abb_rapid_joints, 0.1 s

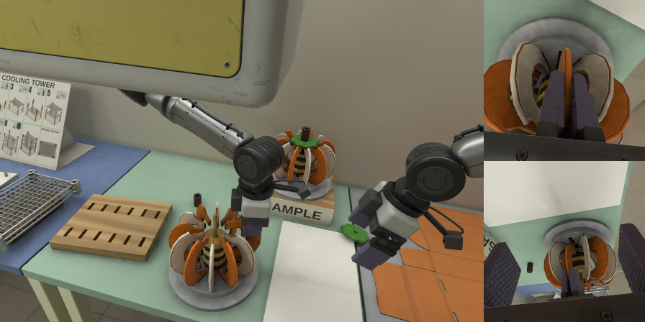R joints 60 76 -130 128 34 -29 -14, 181 -312 196, 0 34 -94, -100 0 0, 94. L joints 46 -2 -114 96 43 -78 37, 200 -102 139, 0 0 -100, -97 -24 0, 6. Torso joints 671. Base. Camera -245 -170 577, 84 19 -52, 25 -97 6
T_ROB_R: MoveAbsJ [59.9,75.8,-130.2,127.6,33.8,-29.0,-14.1], vmax, fine, tool0;
T_ROB_R: g_MoveTo 93.7;
T_ROB_L: MoveAbsJ [46.4,-1.6,-114.4,95.9,43.0,-77.9,36.7], vmax, fine, tool0;
T_ROB_L: g_MoveTo 6.2;
Set_torso [671.5];
Set_base [0.0,0.0,0.0];

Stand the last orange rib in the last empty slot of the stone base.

T_ROB_L: MoveAbsJ [46.0,-1.7,-114.6,95.1,42.7,-77.3,36.4], vmax, fine, tool0;
T_ROB_L: g_MoveTo 0.2;
